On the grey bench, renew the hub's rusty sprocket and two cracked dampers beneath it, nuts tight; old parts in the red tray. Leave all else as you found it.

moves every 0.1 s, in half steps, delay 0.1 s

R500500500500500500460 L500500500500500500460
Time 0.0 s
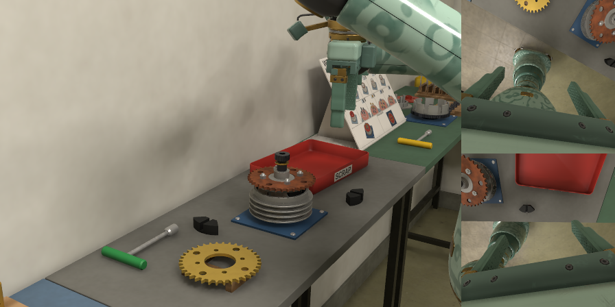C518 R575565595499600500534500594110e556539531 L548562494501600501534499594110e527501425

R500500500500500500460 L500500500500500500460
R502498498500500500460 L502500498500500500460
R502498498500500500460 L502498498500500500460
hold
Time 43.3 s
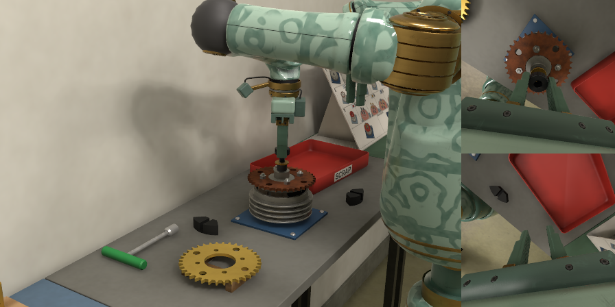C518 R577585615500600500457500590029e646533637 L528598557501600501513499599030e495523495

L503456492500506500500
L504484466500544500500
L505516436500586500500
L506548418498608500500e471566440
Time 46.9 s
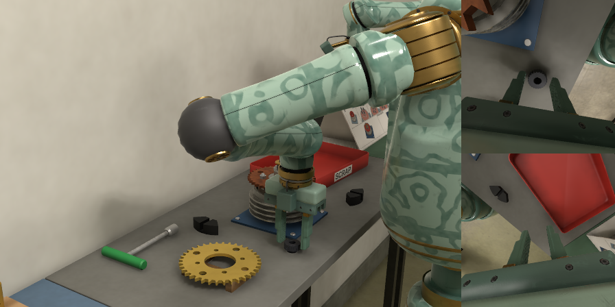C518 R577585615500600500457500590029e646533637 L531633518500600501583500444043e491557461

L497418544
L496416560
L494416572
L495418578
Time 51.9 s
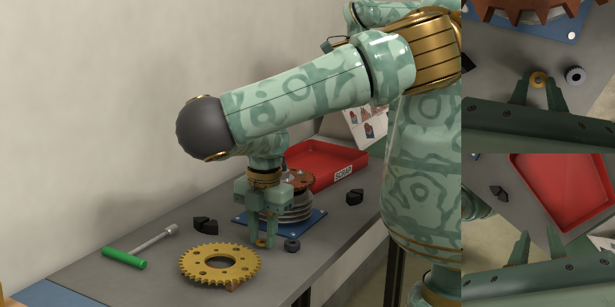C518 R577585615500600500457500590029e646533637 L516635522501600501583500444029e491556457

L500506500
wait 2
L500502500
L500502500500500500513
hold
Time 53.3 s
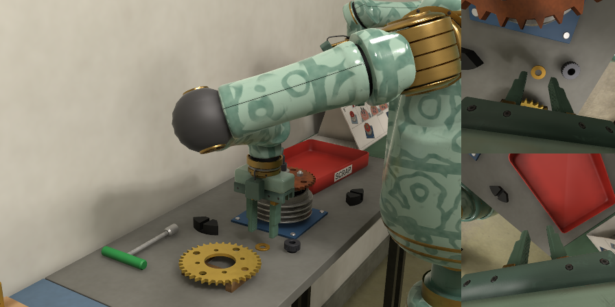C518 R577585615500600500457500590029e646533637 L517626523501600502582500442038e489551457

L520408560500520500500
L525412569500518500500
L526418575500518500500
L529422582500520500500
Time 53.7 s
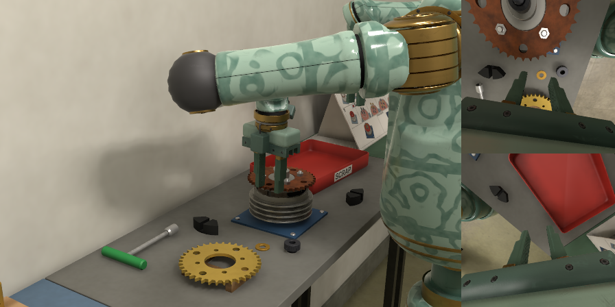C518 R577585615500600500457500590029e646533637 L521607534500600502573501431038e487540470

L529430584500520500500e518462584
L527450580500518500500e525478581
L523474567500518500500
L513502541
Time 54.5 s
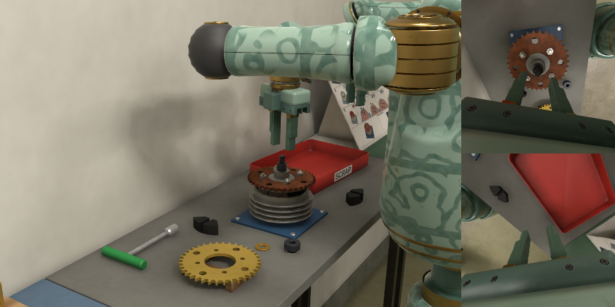C518 R577585615500600500457500590029e646533637 L528595557501600501559500419038e493534493

hold
hold
hold
hold
L500508500
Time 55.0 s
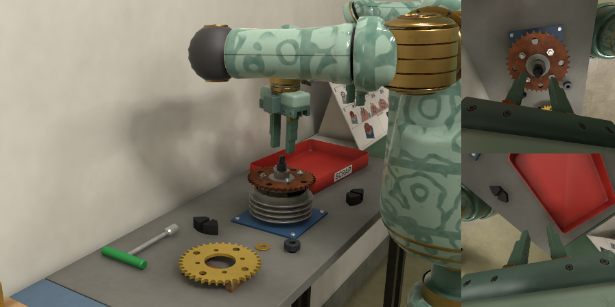C518 R577585615500600500457500590029e646533637 L528596557501600501559501419038e493534493

L500516500500502498500
L500526500
L500532500
L500536498
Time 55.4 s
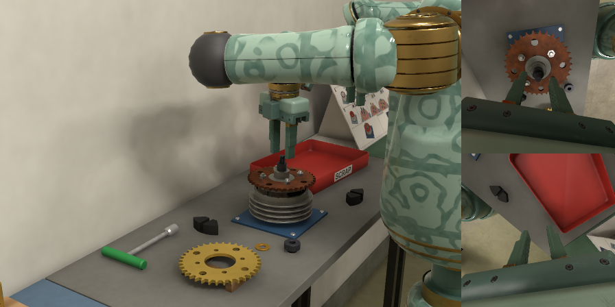C518 R577585615500600500457500590029e646533637 L528600557502600501558500419038e494537492

L502534498
L500524500
L500514500
hold
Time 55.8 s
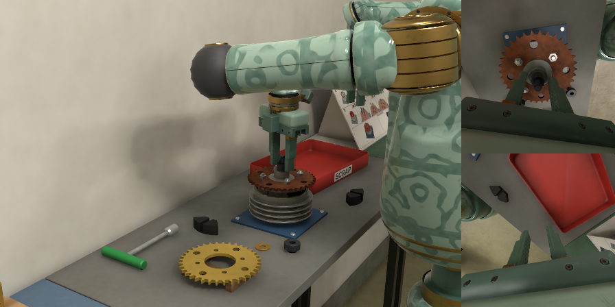C518 R577585615500600500457500590029e646533637 L528607557502600501558500419038e494542492

L500500498500500502478
hold
hold
hold
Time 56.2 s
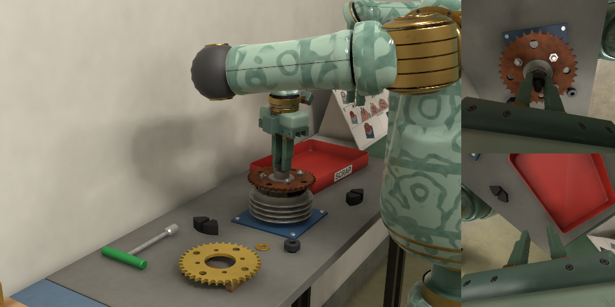C518 R577585615500600500457500590029e646533637 L528607557501600501558501419020e494542492

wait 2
L502470500
L502442500
L502430500
L501436492
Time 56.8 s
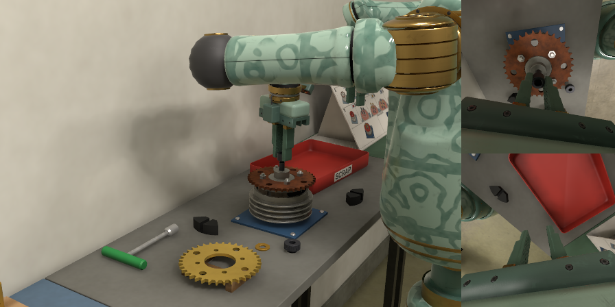C518 R577585615500600500457500590029e646533637 L528599557501600501558501418020e494538493

L497466457
L495504420
L493538395e474530413
L492558387e478546401
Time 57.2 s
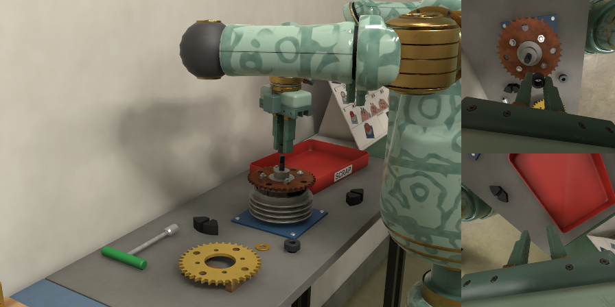C518 R577585615500600500457500590029e646533637 L528595546500600502558501418020e490532485

L494568390e486550398
L496570392e495548396
L495572396
L495576398498498500500
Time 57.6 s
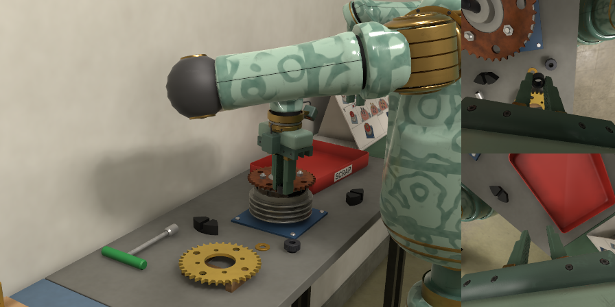C518 R577585615500600500457500590029e646533637 L526609523501600502558501418020e487542464

L496578412
L497576433
L498566461
L498554486
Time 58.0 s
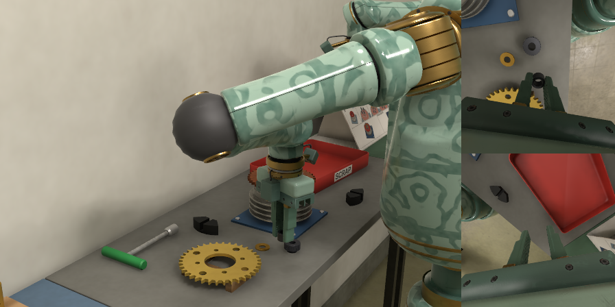C518 R577585615500600500457500590029e646533637 L525626506501600501559500419020e491552445

L500544498
L500534500
L502524500
L502514500
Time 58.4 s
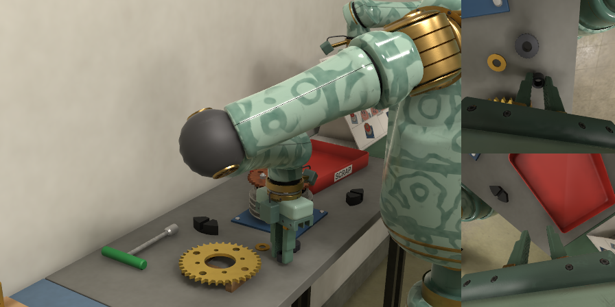C518 R577585615500600500457500590029e646533637 L525635506501600501559500419020e493557443

L500506500
hold
hold
L500500500
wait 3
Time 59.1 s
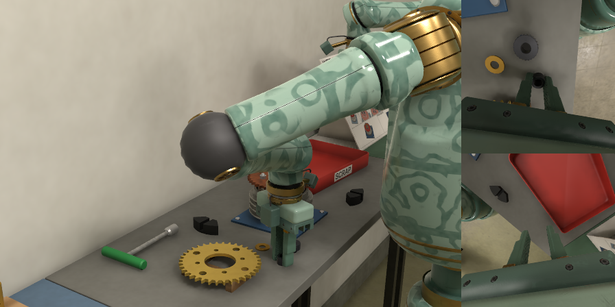C518 R577585615500600500457500590029e646533637 L525636506501600501559500419020e494558443

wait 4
L500500500500500500514
hold
hold
hold
R495500493500504500493 L500492500
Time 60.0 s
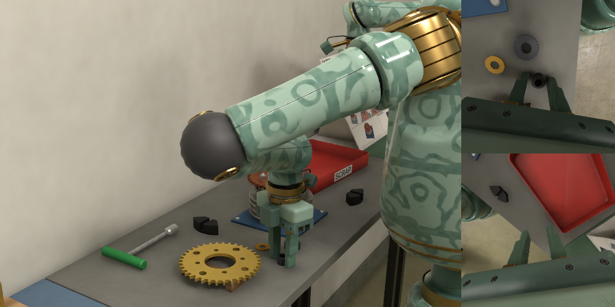C518 R577585615500600500457500590029e646533637 L525636506501600501559500419034e494558443

R474500473500526500500 L500468500
R452500449500548500500 L494442497
R429502427500560500500 L474420488500492500500
R417504415500560500500 L453406478500484500500
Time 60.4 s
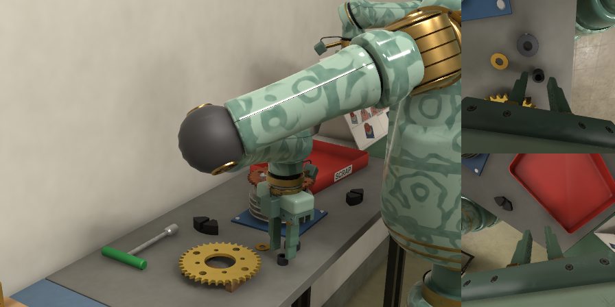C518 R572585609500600500474500596022e638533638 L525629506501600501559501419034e492554443

R412504408500562500500 L436400469500482500500
R412504408500562500500 L427402464500482500500
R412506408500560502500 L419402462500480500500
R412506408500560502500 L419406462498480500500
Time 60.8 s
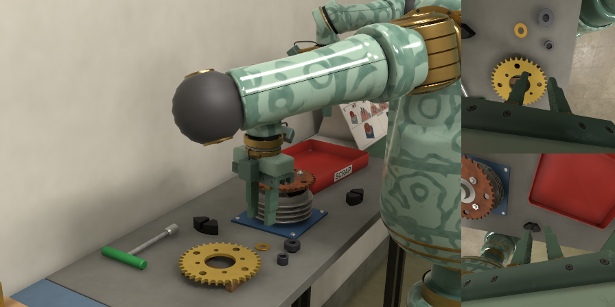C518 R553586591501600500518500598022e610530636 L512609500500600502568501427034e493540430

R414508409500560502500 L427416465498480498500
R412510410500560502500e392492431 L436428471500482498500
R412512410500562502500e399496422 L453448478500482500500
R414518411500562502500e410498418 L468464485500482502500
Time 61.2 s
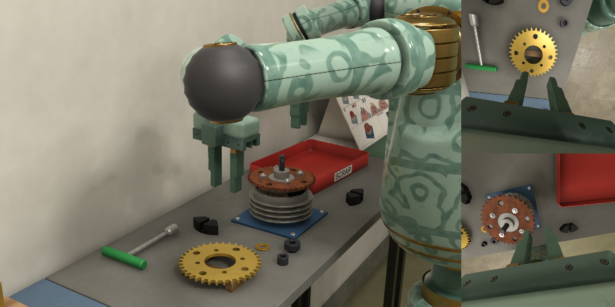C518 R535588572501600500558499581022e585527623 L496591493501600502578501437034e497531419

R424526420500560502500e422504418 L485482491
R440534435500554502500
R465542464498534502500 L500500500
R488546490
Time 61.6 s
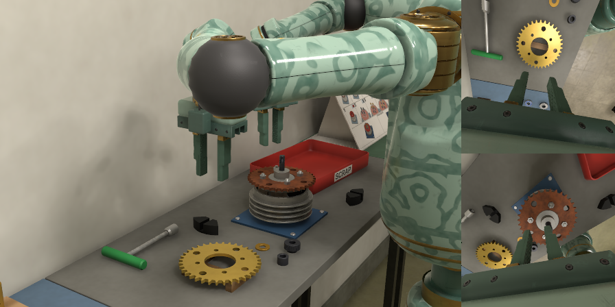C518 R519594555501600501587499549022e568527606 L492587491500600502582501443034e499529418

R500542502
R502534502500500502500
R502524500
R500516498
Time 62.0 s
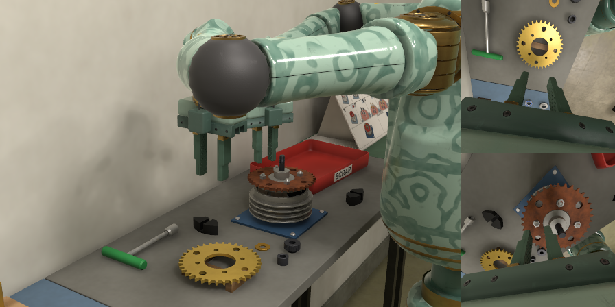C518 R517603554500600500590500544022e567533605 L492587491500600501582501443034e499529418

hold
hold
hold
hold
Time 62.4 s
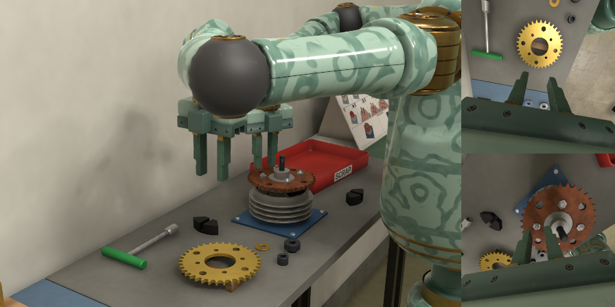C518 R517605554500600500590500544022e567535604 L492587491500600501582501443034e499529418

R502500500500498500500
R500502502500486500500
R500502502500472500500
R500502502500466500500
R500504502500464502500
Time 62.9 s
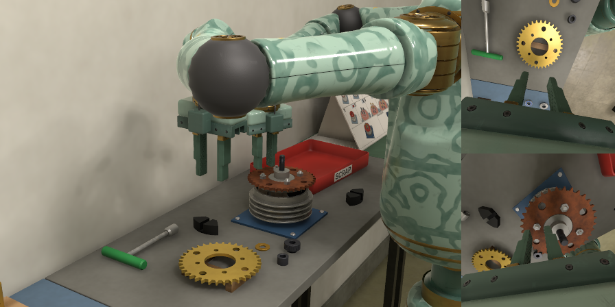C518 R517605554500600500585500553022e567536604 L492587491500600501582501443034e499529418

R498504502500464502500
R500504500500464500500
R500504500500466500500
R498506500500468500500
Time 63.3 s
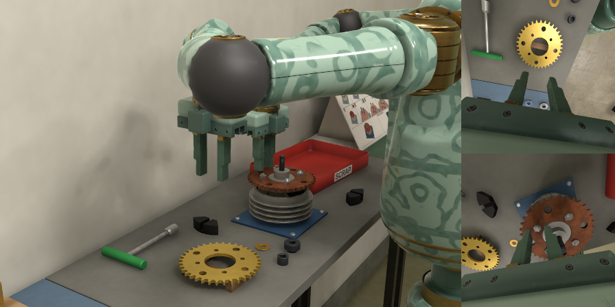C518 R517606554500600500565500576022e568538605 L492587491500600501582501443034e499529418

R500518502500480500500
R502528500
R502524500
R500512498
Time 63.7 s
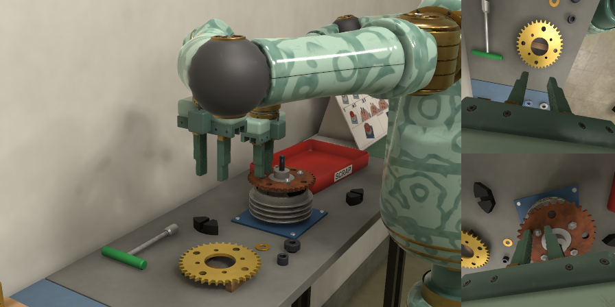C518 R517610555500600500556500583022e568541604 L492587491500600501582501443034e499529418

R500504500
R500500500502500502486
hold
R502500500500500500500
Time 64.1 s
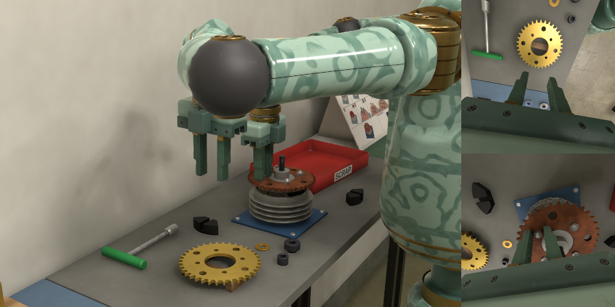C518 R516611554499600500556500583012e568543604 L492587491500600501582501443034e499529418

R502500500
hold
hold
R502500500500500500490
hold
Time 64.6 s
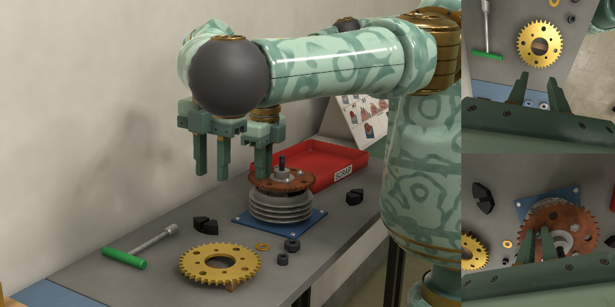C518 R516611554499600500556500583012e568543604 L492587491500600501582501443034e499529418

hold
hold
R502500500500474500500
R502500500500430500500
R502500500500398500500e506526499
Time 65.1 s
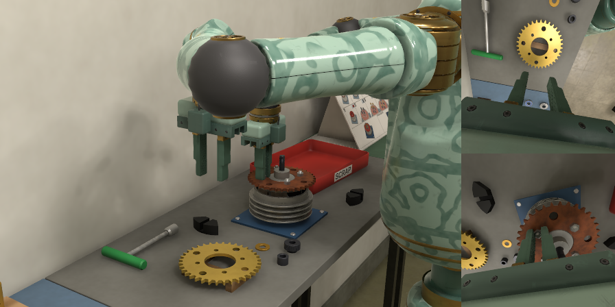C518 R516611554499600500550500587012e568543604 L492587491500600501582501443034e499529418

R502500500500390500500
R502500500500388500500
R502500500500386500500
R502500500500386500500
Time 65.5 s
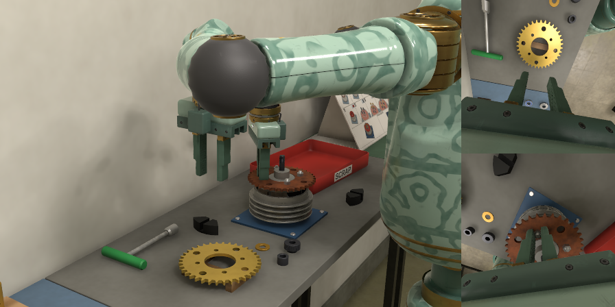C518 R516611554499600500475500597012e569548604 L492587491500600502582501443034e499529418

R502500502500386500500
R502500502500386500500
R502500502500388500500e507526497
R502500500500388500500
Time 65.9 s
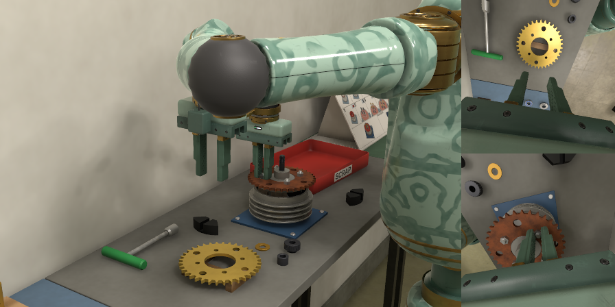C518 R516611554500600500411499546012e570552603 L492587491500600502582501443034e499529418

R502500500500386500500
R502500500500386500500
R500500500500386500500
R500500500500386500500
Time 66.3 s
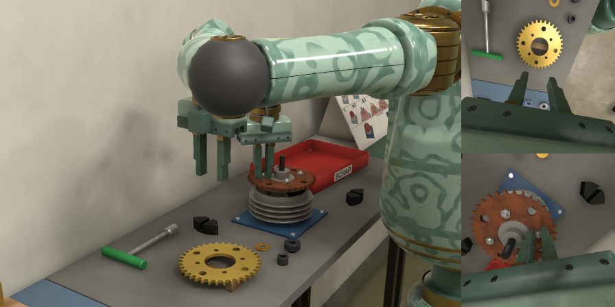C518 R516611554500600500406500465012e571556602 L492587491500600502582501443034e499529418

R500500500500386500500
R500500500500388500500
R500500500498388500500e508524491
R500500500498386500500
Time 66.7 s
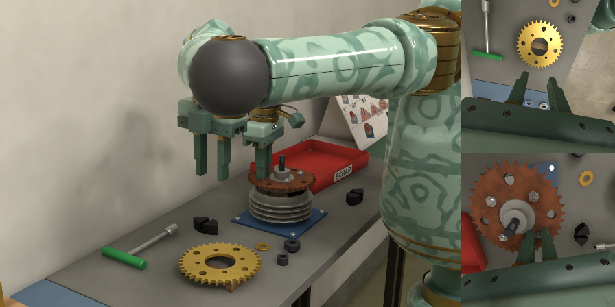C518 R517611554500600501462501407012e572560601 L492587491500600501582501443034e499529418

R500500500500386502500
R500500500500386502500
R500500500500386500500
R500500500500410500500
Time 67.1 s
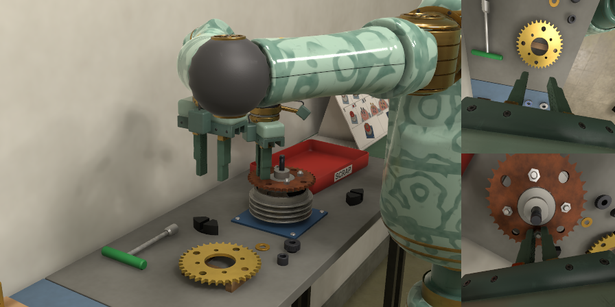C518 R517611555499600501543501410012e574564599 L492587491500600501582501443034e499529418

R500500500500456500500
hold
hold
R500500498500500500510
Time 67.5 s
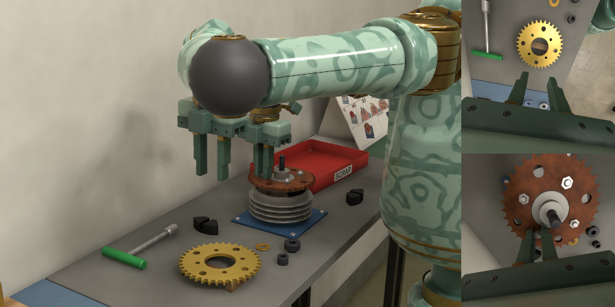C518 R516611555499600501575501434012e574565599 L492587491500600501582501443034e499529418

R500500498500500500509
R500500500500508500500
R502498500500548500500e502498502
R502498500500592500500
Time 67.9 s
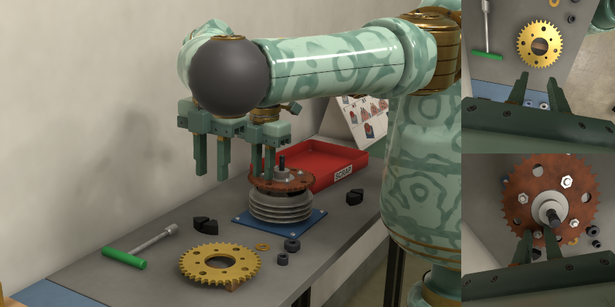C518 R516611554499600501575501434021e574565599 L492587491500600501582501443034e499529418

R500498500500614500500
R500500500500618500500
R500500500500620500500
R502498500500620500500e497486508
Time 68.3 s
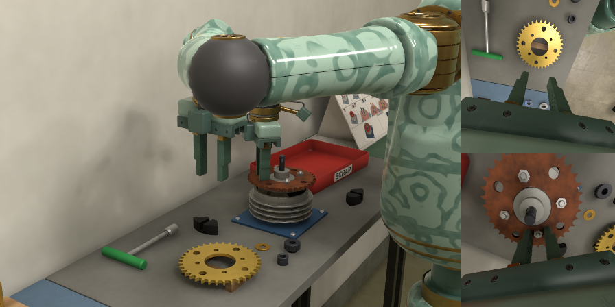C518 R516611554499600500508500400021e573562600 L492587491500600501582501443034e499529418

R502498500500620500500
R502500498500618500500
R500500500500618500500
R500498500500618500500
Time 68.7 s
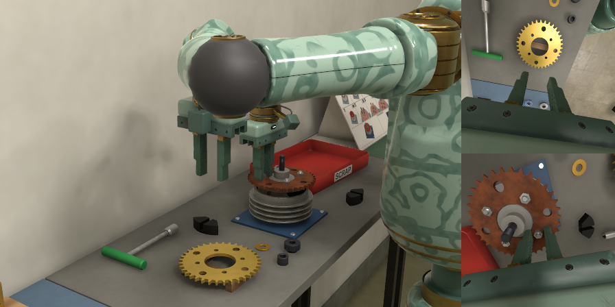C518 R517611554499600500429500430021e572559602 L492587491500600501582501443034e499529418

R500498500500620500500
R502498500500620500500
R502498500500618500500e497484504
R502498500500618500500
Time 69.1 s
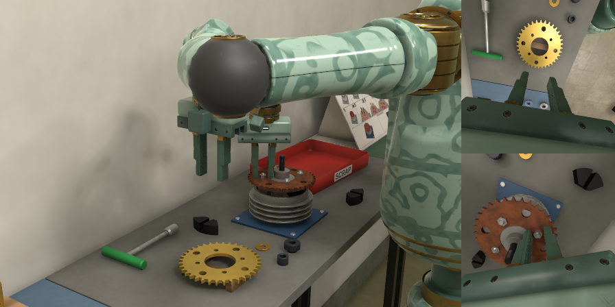C518 R516611555499600500401499510021e571553603 L492587491500600501582501443034e499529418

R500500498500618500500
R500500498500618500500
R500498500500620500500
R502498500498620500500
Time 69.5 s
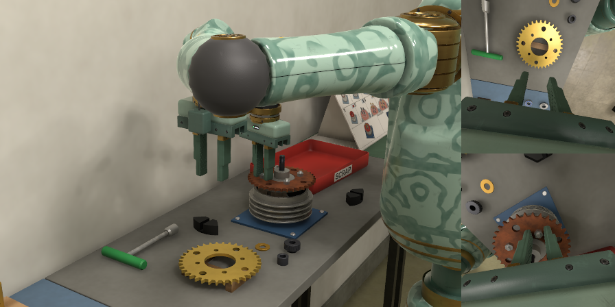C518 R516611554499600501443499582021e570549603 L492587491500600501582501443034e499529418

R502498500498618500500
R500500500500618500500
R500500500500618500500e494482499
R500498500500620500500
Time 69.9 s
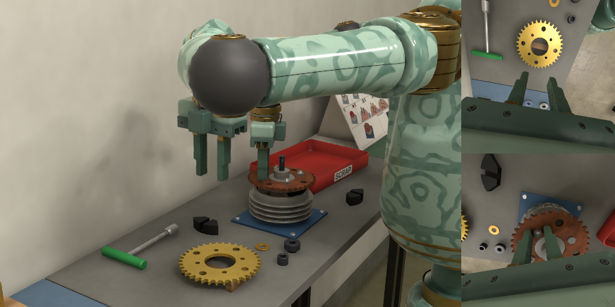C518 R516611555499600500527500596021e569544604 L492587491500600501582501443034e499529418

R502498498500620500500
R502498498500610500488
R500500500500570500500
R500498500498526500500
